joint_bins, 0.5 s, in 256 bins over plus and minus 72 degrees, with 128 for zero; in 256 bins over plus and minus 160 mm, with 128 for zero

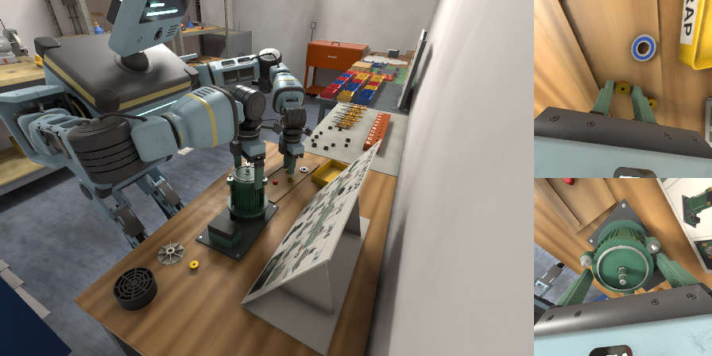R joints 129 13 -89 88 -80 93 -166, 500 -5 159, -1 1 -100, 88 -48 -1, 106. L joints 136 46 -122 102 -82 68 103, 518 269 29, 0 -1 -100, 79 -61 1, 32. Torso joints 379. Base. Camera 821 -518 579, -37 73 -58, 88 47 4

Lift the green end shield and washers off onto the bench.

128 128 128 128 128 128 128 246 132 138 141 129 141 133 90 73 128 128 128 128
